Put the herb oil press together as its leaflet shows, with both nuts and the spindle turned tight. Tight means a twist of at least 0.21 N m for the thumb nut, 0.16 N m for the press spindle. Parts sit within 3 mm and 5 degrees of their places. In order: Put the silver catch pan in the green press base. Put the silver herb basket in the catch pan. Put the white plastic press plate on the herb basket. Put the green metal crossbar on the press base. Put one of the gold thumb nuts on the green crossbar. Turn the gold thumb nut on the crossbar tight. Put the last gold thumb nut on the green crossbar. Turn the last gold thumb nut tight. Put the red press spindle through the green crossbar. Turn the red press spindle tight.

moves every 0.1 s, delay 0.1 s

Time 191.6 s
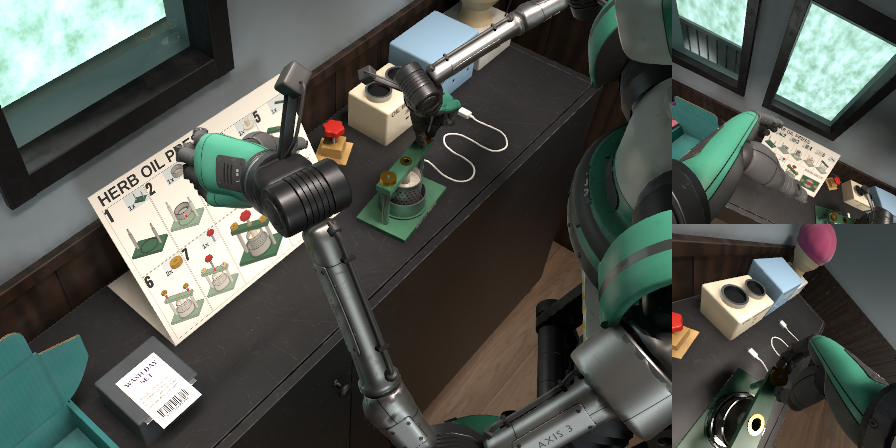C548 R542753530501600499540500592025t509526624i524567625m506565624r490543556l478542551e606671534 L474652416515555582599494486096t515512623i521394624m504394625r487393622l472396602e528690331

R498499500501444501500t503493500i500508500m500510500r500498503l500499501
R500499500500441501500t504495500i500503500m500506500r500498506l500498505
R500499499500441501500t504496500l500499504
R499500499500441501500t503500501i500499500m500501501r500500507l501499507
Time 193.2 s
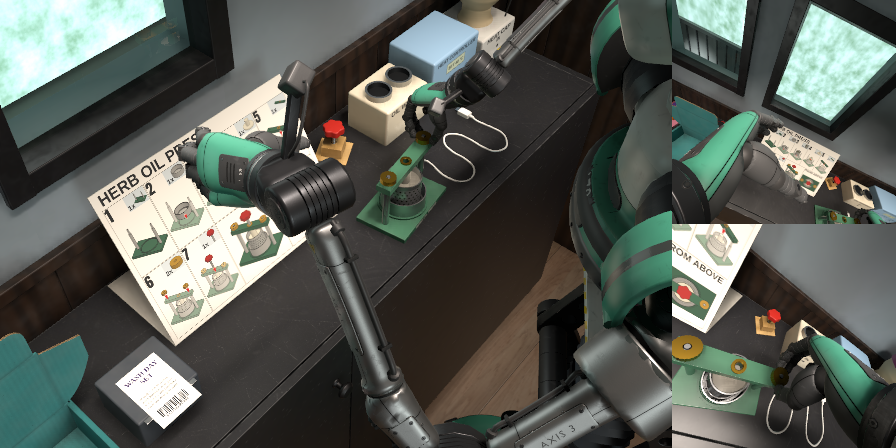C548 R543753530500600500448500585022t510529623i524566625m506565624r490540561l479540555e616654536 L475652416515555582599494486096t515512623i521394624m504394625r487393622l472396602e528690331

R497499500500559500500t511514496i499494498l500500498
R496499499500559499500t512513497
R495499499500551499500t507505499i499497499m500501500
R495499499500539500500t501497501i500500501r500500501l500500501
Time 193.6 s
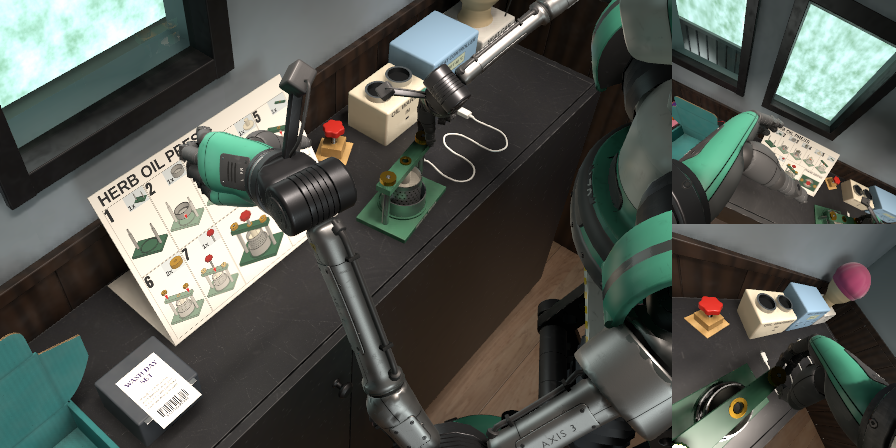C548 R543753530500600500527500596017t508532623i524565625m506563623r490540559l479540553e606671534 L475652416515556582599494486096t515512623i521394624m504394625r487393622l472396602e528690331

R496499500500523500500i500501500m500502500
R497499500500511500500t502496501i500501500m500503501
Rt501497500i500502499m500503500
R500500500t501496500i500503500m500503500
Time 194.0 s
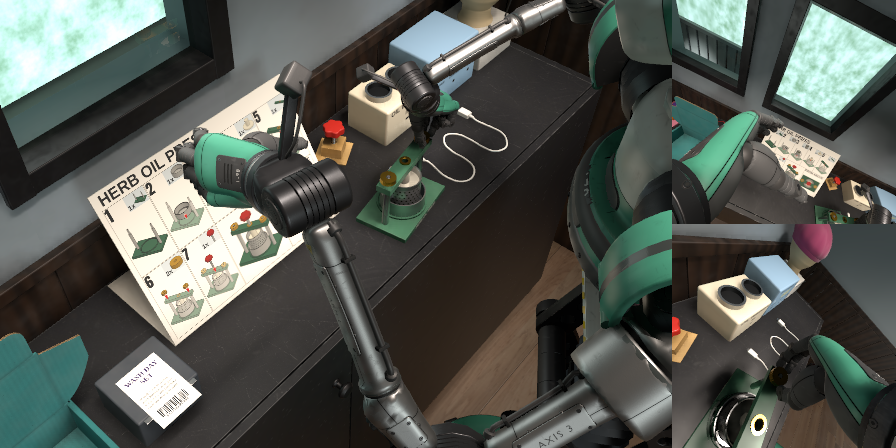C548 R542753530500600500553500585024t508528623i524568625m506566624r490540560l479540554e603675532 L474653416515555582599493486096t515512623i521394624m504394625r487393622l472396602e528690331

Rt503492500i500507500m500508500r500500502l500500502
Rt505493500m500507501r500501503
Rt505495501r500500504
Rm500502501r500500502l500500502
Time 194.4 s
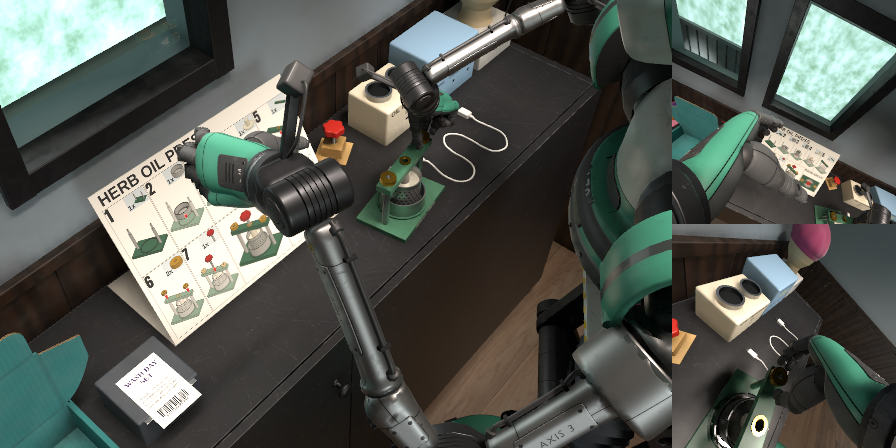C548 R542753530500600500553500585039t512520624i524574625m506573624r490541563l478540556e603675532 L474652416515555582599494486096t515512623i521394624m504394625r487393622l472396602e528690331

R500500500500494500500t502499501r500500502
R499499501500483500500r500500502l500500502
R499499501500475500500t501503500i499499500l501499502
R499499501500471500500t501511498i499496499m500496499r499500500l501500501
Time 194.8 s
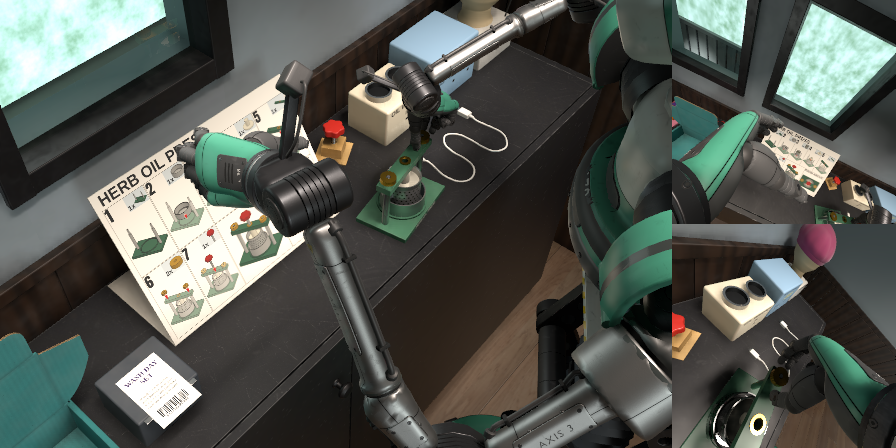C548 R541753530500600500539500592041t514518625i524575625m506575625r490540565l478540558e606672533 L474652416515555582599494486096t515512623i521394624m504394625r487393622l472396602e528690331

R498499500500471500500t501505500i500496500m500496500r499500500l500500501
R498499500500471500500t500504500i500496500m500496500
R499499500500476500500t500497501i500497501m500497501
R500499500500486501500t500497500i500496500m500496500
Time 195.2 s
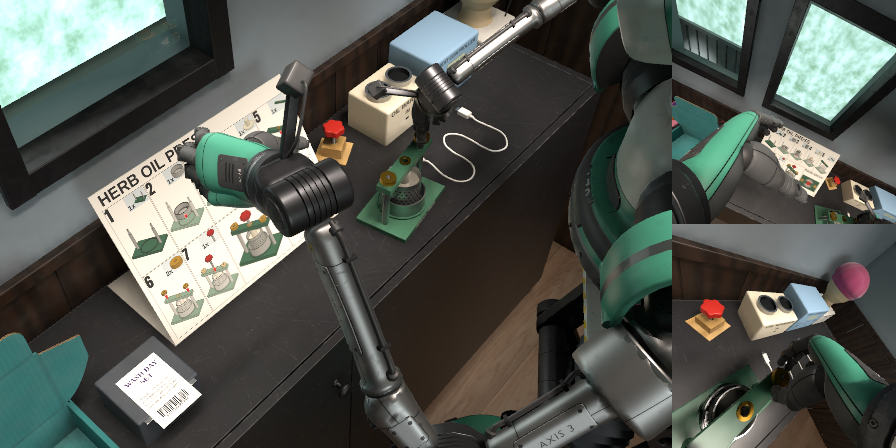C548 R541752530501600500500500600030t515525624i524570625m506570625r490540566l478539559e611665535 L474652416515555582599494486096t515512623i521394624m504394625r487393622l472396602e528690331

Ri500496500m500496500
Rt500507499m500498500
Rt501517496i499495498m500495498r500500498l501500498
Rt503527492i499490497m500490496r500500497
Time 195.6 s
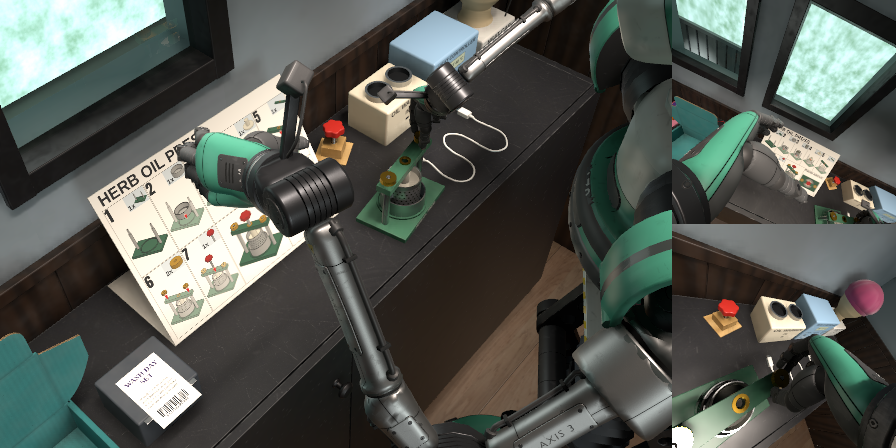C548 R541752530500600500492500600026t515526624i523566625m506567625r490540566l478539559e611663535 L474652416515555582599494486096t515512623i521394624m504394625r487393622l472396602e528690331

Rt504534486i498486495m499485493l501500497
Rt503532487m499485493r500500497
R500500501500502500500t503533486i498485495m499483493r500500497l501501498
R500500501500504500500l501501498
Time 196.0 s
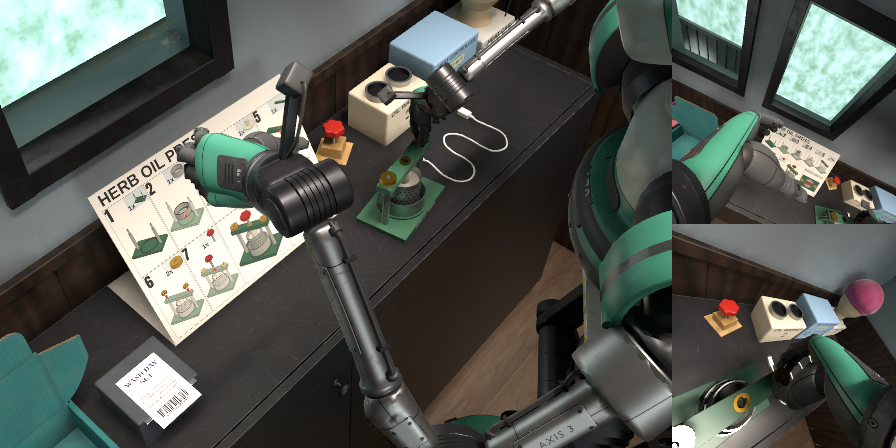C548 R541752530500600500492500600021t515529624i523564624m506566624r490540562l479540556e611664535 L474652416515555582599494486096t515512623i521394624m504394625r487393622l472396602e528690331

R501501501500508500500r500500497l500500498
R501502501500515500500l500500498
R501503501500521499500t505533486r500501497l500500498
R501503501500523499500
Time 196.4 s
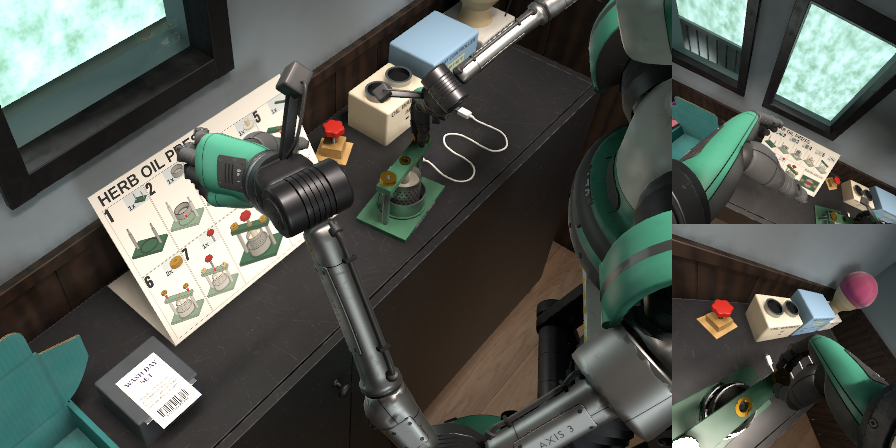C548 R540753530499600500507500600021t513529624i524563624m506566625r490540559l479540553e609668534 L474652415515555582599494486096t515512623i521394624m504394625r487393622l472396602e528690331

R501502501500523499500t508533486r500501498l500501498e487513497
R501502502500523500500
R502502501500519500500
R502502501500511500500t513533486i497489496m500482492r500501499
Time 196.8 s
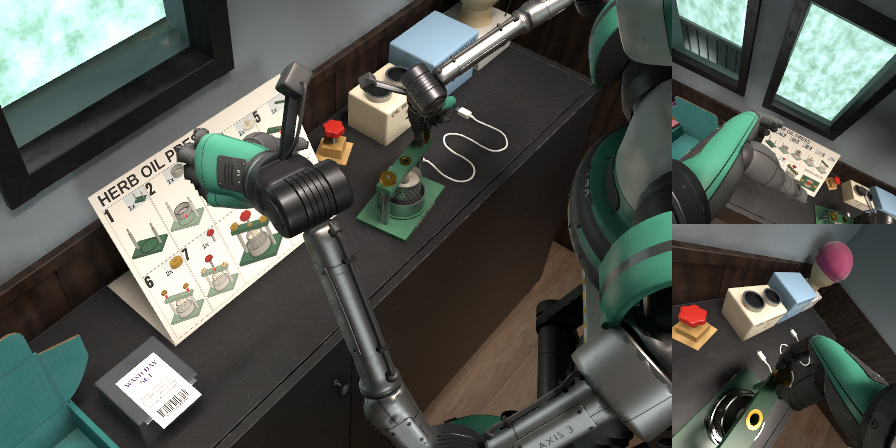C548 R540753531499600500537500593020t508530623i524561624m506567625r490541557l478541551e604673533 L474653416515555582599494486096t515512623i521394624m504394625r487393622l472396602e528690331

hold
Rt516533486r500502499l500501500
hold
Rt509519494i499493498m499489496r500501500
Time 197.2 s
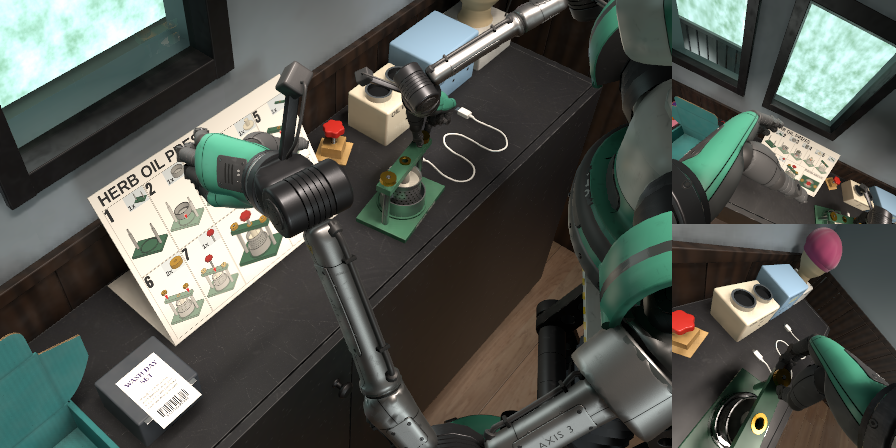C548 R540753531499600500542500591020t508529623i524562624m508567625r490543556l478542551e604673533 L474652416515555582599494486096t515512623i521394624m504394625r487393622l472396602e528690331

R502502501499502499500t500502500i500499500m500499500r500499500l500499500
Rt499499500i500501500m500501500
Rt500499500i499502500m500502500r500499500
R501497500500500500500t501499500i499502500m500502500
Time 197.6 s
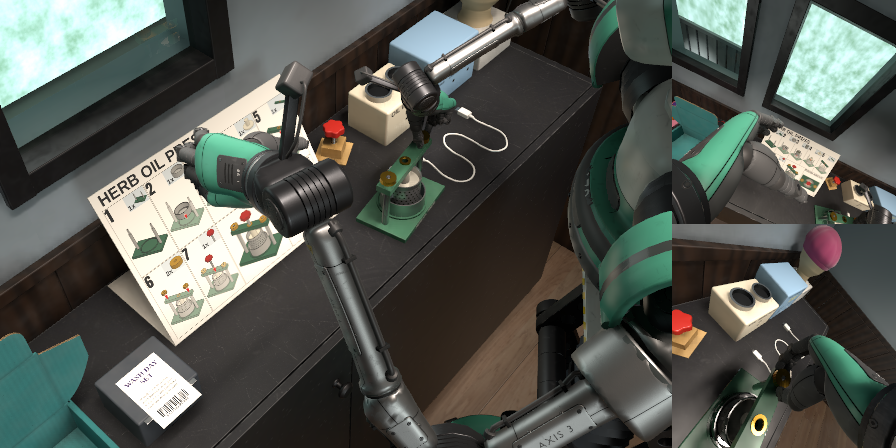C548 R541753531500600500544500590025t507526623i524563624m508568625r490542556l478541551e604673533 L474653416515555582599494486096t515512623i521394624m504394625r487393622l472396602e528690331

R500487500500499501500t501499500i500502500m500503500
R495482502500496501500t502495500i500505500m500505500r500500502l501500501
R488489506500491500500t504489500i500513500m499510500r500500504
R483498510500485500500t505487500i500515501m499512500r500499503l501498505
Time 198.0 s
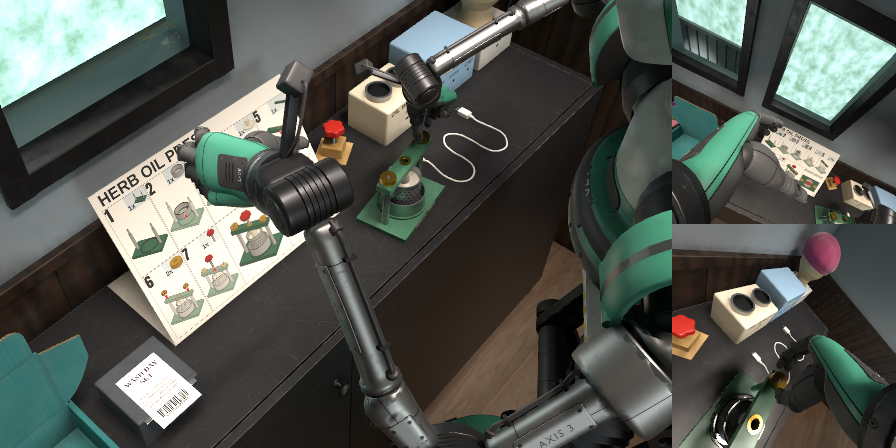C548 R539748532500600500538500593037t509521624i524570624m507574625r490542558l478541552e604671534 L474652416515555582599494486096t515512623i521394624m504394625r487393622l472396602e528690331

R479505512500482500500t505491501m499508500r500499506l500499504
R477506514501481500500
R477507513501481500500i500502500r500500504l500500502
R477506513500480501500t501500500
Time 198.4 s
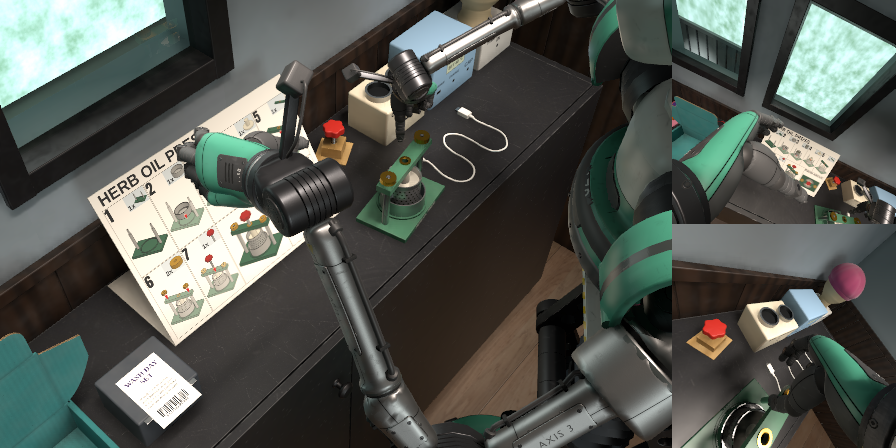C548 R530751537501600500513500599055t514512625i524581625m506582625r490541564l478540556e603672533 L474652416515555582599494486096t515512623i521394624m504394625r487393622l472396602e528690331

R477506513500480501500r500500502l500500502
R477506514500480501500
R477507513500480501500l500500502
R476506513500480501500l501499502
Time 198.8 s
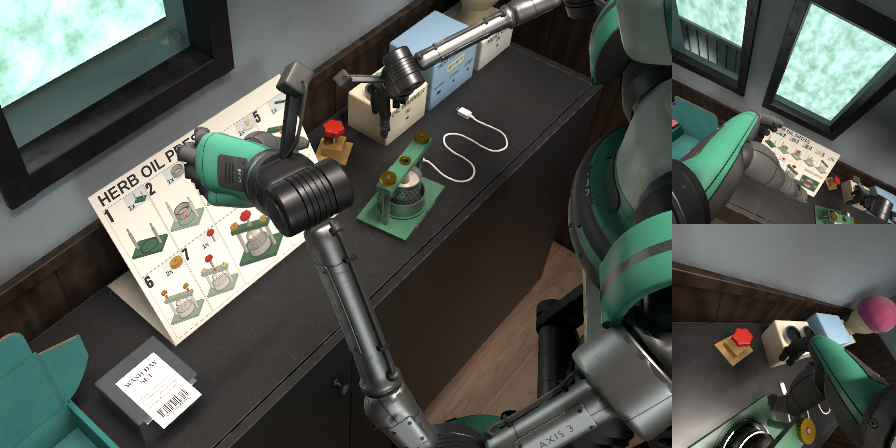C548 R520753543500600500485500599055t515512624i524582625m506582625r490541566l478540558e602673533 L474652416515555582599494486096t515512623i521394624m504394625r487393622l472396602e528690331

R476506513500481501500
R476506513501481501500
R477507513501480501500
R477507513500480500500
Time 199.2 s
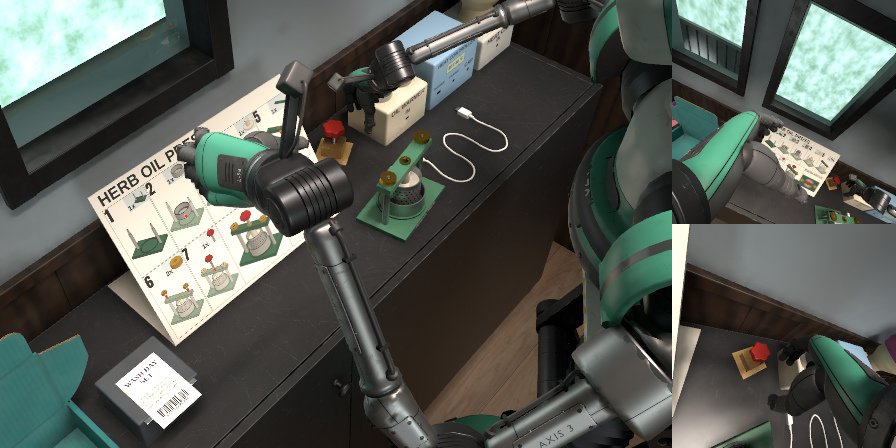C548 R510756548500600500458500591055t515512624i524582625m506582625r490541566l479539560e600675532 L474652416515555582599494486096t515512623i521394624m504394625r487393622l472396602e528690331

R477507513500480500500
R477506513500481501500
R479505512500483501500
R483504510500486501500
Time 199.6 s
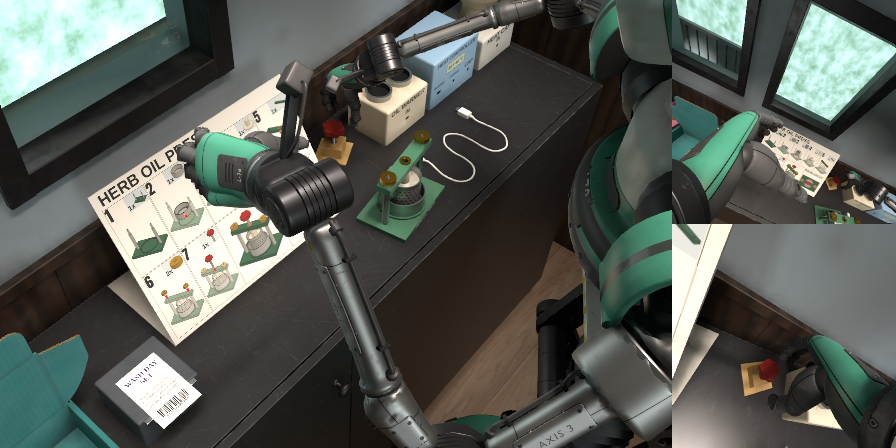C548 R501759553501600500436501577055t515512624i524582625m506582625r490541566l479539560e596677531 L474652416515555582599494486096t515512623i521394624m504394625r487393622l472396602e528690331

R488503506500490501500
R494502503500494501500
R497500501
R499500501500499500500
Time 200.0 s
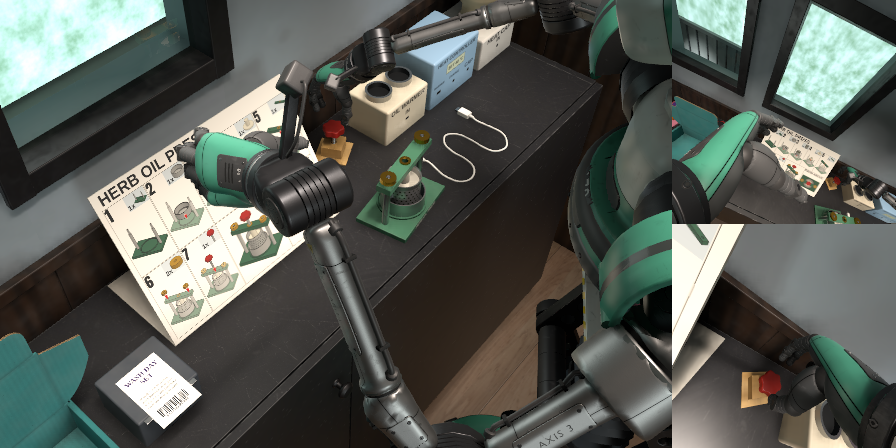C548 R498760555500600500428500569055t515512624i524582625m506582625r490541566l479539560e594678530 L474652416515555582599494486096t515512623i521394624m504394625r487393622l472396602e528690331

hold
hold
hold
R501507500
R502514501501499500500
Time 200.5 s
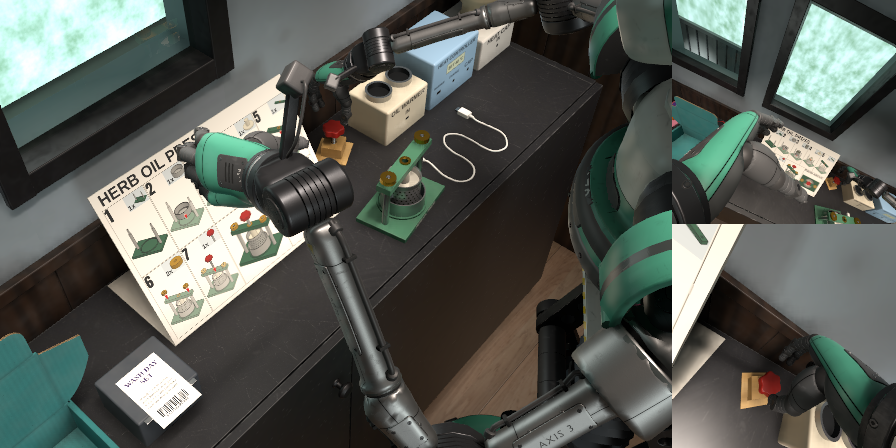C548 R498760555500600500428500569055t515512624i524582625m506582625r490541566l479539560e593679530 L474652416515555582599494486096t515512623i521394624m504394625r487393622l472396602e528690331

R503519500
R502518501t500503500i500497500m500497500
R501515500t500508500i500491500m500492500e495504497
R500510500t500503500i500496500m500495500
